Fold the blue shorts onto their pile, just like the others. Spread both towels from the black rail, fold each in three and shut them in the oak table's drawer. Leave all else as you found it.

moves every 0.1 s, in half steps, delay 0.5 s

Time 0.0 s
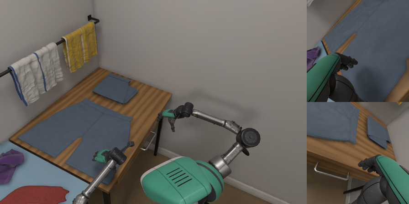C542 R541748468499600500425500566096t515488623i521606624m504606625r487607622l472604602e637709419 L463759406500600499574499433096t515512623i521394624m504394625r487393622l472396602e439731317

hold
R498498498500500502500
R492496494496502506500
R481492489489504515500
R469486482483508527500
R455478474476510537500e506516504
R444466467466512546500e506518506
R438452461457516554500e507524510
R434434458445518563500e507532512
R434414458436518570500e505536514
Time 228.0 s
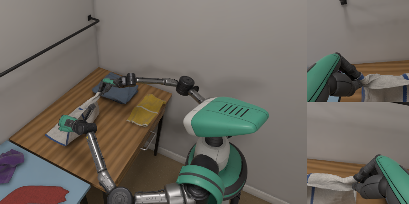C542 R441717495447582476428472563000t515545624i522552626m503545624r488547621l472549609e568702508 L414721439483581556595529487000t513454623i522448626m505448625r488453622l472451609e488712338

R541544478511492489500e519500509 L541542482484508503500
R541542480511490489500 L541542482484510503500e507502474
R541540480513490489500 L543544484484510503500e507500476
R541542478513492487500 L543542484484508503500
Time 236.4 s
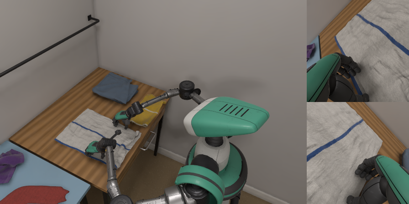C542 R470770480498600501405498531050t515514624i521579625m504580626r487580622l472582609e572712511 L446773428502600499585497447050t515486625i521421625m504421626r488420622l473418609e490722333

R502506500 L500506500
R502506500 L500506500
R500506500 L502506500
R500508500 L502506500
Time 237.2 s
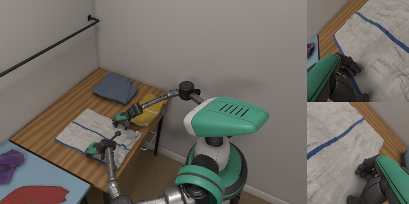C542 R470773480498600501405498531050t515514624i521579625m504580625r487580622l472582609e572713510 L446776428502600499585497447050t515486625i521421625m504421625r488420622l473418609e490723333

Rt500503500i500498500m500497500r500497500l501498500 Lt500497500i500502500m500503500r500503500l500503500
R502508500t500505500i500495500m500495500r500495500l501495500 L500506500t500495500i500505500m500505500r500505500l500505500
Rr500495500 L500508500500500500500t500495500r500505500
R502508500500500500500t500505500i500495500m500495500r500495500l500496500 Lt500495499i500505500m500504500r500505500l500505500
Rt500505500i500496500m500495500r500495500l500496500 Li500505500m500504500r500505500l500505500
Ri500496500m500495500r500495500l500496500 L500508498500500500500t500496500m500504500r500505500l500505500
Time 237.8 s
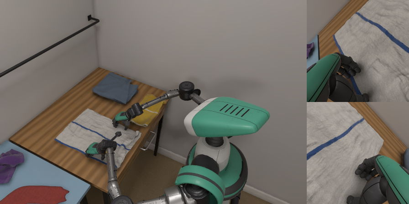C542 R470773480498600501405498531050t515514624i521579625m504579625r487580622l472582609e572713510 L446776428501600499585498447050t515486625i521421625m504421625r488420622l473419609e490723333

Rt501505500i500496500m500495500r500495500l500496500 Lt500497500i500504500m500504500r500505500l500505500
Rt501505500i500496500m500495500r500495500l500496500 Lt500497500i500504500m500504500r500505500l500505500
Rt501506500i500496500m500495500r500495500l500496500 Lt500496500i500504500m500504500r500505500l500505500
Rt501506500i500496500m500495500r500495500l500495500 L498510500i500504500m500504500r500505500l500505500
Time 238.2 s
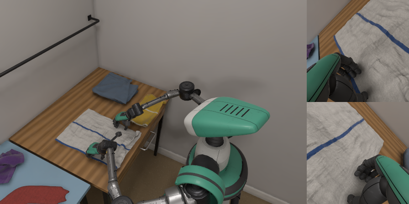C542 R470773480498600501405498531042t514517624i521574625m504574625r487573622l473576609e572713510 L446776428501600499585499447040t515480624i521426625m504426625r488427622l473425609e490724333

Rt500507500i500496500m500495500r500495500l500495500 Lt500496500i500505500m500504500r500505500l500505500
Rt500507500i500496500m500495500r500495500l500495500 Lt500496500i500505500m500504500r500505500l500505500
Rt501508499i500496500m500495500r500495500l500495500 L500508498t500495500i500505500m500504500r500505500l500505500
Rt501508499i500496500m500495500r500495500l500495500 Lt500495500i500505500m500504500r500505500l500505500
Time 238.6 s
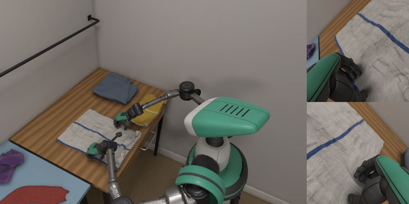C542 R470773480498600501405498531034t514519625i521569625m504567625r487567622l473571609e572713510 L446776428500600500584500446032t515477624i521430625m504431625r488433622l472432609e490724333

Rt501508500i500496500m500495500r500495500l500495500 Lt500495500i500505500m500504500r500505500l500505500
Ri500495500m500495500r500495500l500494500 L500510500t500495500i500506500m500504500r500505500l500505500
Rt500506500i500495500m500495500r500495500l500494500 Lt500494500i500506500m500504500r500505500l500505500
Rt501508499i500495500m500494500r500494500l500494500 Lt500494500i500506500m500504500r500505500l500506500
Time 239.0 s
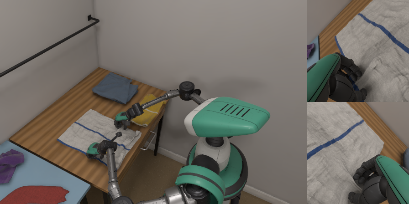C542 R470773480498600501405498531024t514523625i521564625m504561625r487560622l473565609e572713510 L446776428500600500584500446025t515474624i521434625m504436625r488440622l472438609e490724333

Rt501508499i500495500m500494500r500494500l500494500 Lt500494500i500506500m500504501r500505500l500506500
Rt501508500i500495500m500494500l500494500 Lt500494499i500507499m500505500r500505500
Rt500502499i500494499m500497499 Lt500492499i500507499m500506500
Ri500493499m500499499 L500510498t500497499i500506499m500506499
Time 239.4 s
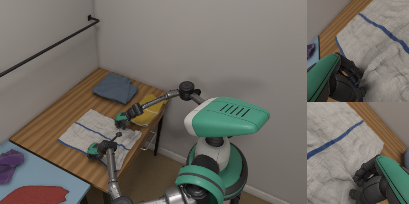C542 R470773480498600501405498531012t514529625i521558625m504555626r487554622l472557609e572713510 L446776428500600500584500447014t515469625i521440626m504441625r488446622l472445609e490724333

Rt501511497i500496498m500496498 Li500502499m500506499
Rt502524492i499491496m501493497 Lt500495499i500503499m500502499
Rt504535485i498485493m501490495 Lt502481495i499509497m501504498
R500508502t505537482i498482491m501489494 Lt503469488i498516494m501507496
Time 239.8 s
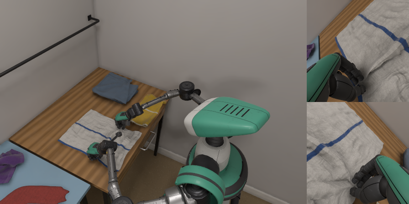C542 R470773480498600501405497531003t515534626i521553626m504550626r487547622l472550610e572713510 L446776428500600500584500447006t515466625i521445626m504445626r487452622l472451609e490724333

Lt505462481i498521490m501510494
Lt505463481i499522490m501511494
hold
L500512498
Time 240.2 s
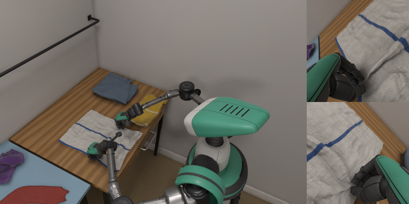C542 R470773480498600501405497531000t515536625i521551625m504549626r487547622l472549610e572713510 L446776428500600500584500446004t515466625i521447626m504448626r488453622l472451609e490724333

hold
R496502500 L498506498
R494492502498500496500 L494496500498498498500
R490480503 L490486501
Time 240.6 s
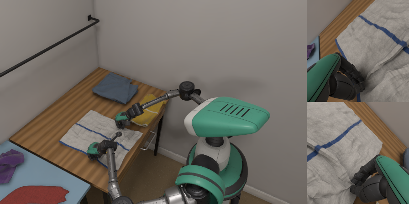C542 R470773480498600501405497531000t516537625i522552626m507549626r487547622l472549610e572713510 L446775428500600500584500446000t514462624i520447626m504447626r488453622l472451609e490724333

R490472505498500496500 L490476503
R488466507500500498500 L486466505500500502500
R479456511502500504500 L480456509502500506500
R473452514502500508500 L473450512504500508500
R471452514502500508500 L471450514504500508500
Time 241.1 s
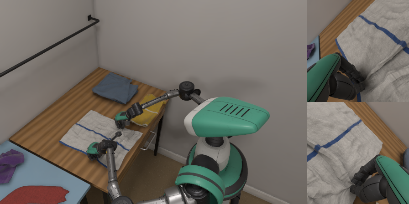C542 R470772480499600500405499531000t516537625i522552626m507550626r487547622l472549610e571713510 L446775428501600499585499447000t515462624i520447626m504447626r488453622l472451609e490723333

R471450514502500508500 L471450514504500506500
R471450514502500508500 L471448514504500506500
R469452514502500508500e486480493 L471450514504500508500
R465450516502500508500e481478489 L467452516504500508500e493478520
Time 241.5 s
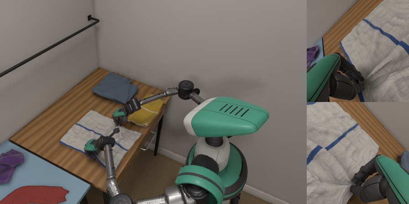C542 R466765482499600500405499531000t516537625i522552626m507550626r487547622l472549610e570711510 L442768430499600500585501447000t515462624i520447626m504447626r488453622l472451609e489721335

R463452520502500508500 L461452516504500508500
R461450518502500508500 L461448518504500508500t505465482
R461452518502500508500 L463452518504500508500
R463452518502500508500 L463450518504500508500
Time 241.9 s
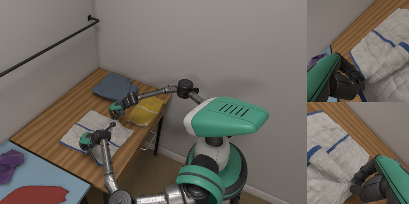C542 R460754485493600502405493531000t516537625i522552626m507550626r487547622l472549610e568708508 L436757433494600503585506447000t515462624i520447626m504447626r488453622l472451609e488718338

R463452518502500508500 L463452516504500508500
R461450518503500510500 L463452516504500508500
R471462514502500508500 L471462514
R486482507 L486480507502498504500
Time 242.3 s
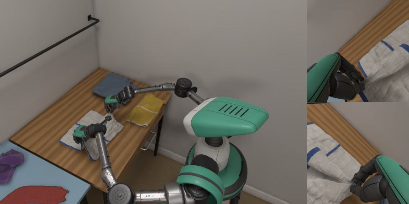C542 R452744489488599504406487531000t516537625i522552626m507550626r487547622l472549610e564704506 L427747436489599506584513448000t515462624i520447626m504447626r488453622l472451609e487713343

hold
hold
hold
hold
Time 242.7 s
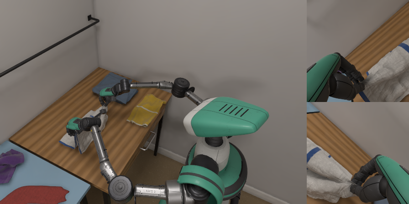C542 R443733493482598505407481530000t516537625i522552626m507550626r487547622l472549610e559701502 L419736440484598509583519448000t515462624i520447626m504447626r488453622l472451609e487710349

hold
R502502500
hold
hold
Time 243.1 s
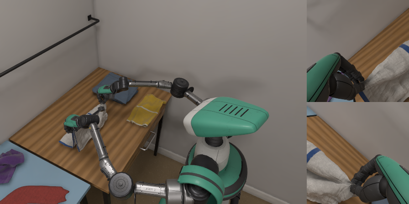C542 R441731493481598506407480530000t516537625i522552626m507550626r487547622l472549610e558701501 L417734441482598510583520449000t515462624i520447626m504447626r488453622l472451609e487709351

hold
hold
hold
hold
